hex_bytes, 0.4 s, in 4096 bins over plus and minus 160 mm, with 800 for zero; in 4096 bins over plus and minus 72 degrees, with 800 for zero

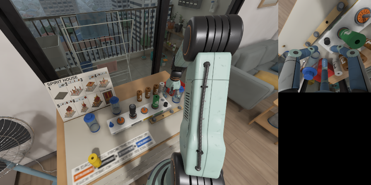R 216 580 547, 0 100 0, -66 0 75, 41, tips 0 -29 147, 25 14 146, -24 15 146. Base. Camera 749, 0 71 70, 100 0 0

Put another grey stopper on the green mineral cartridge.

7E972F8C37FB804D22B5C800800800800800800800800800800800800
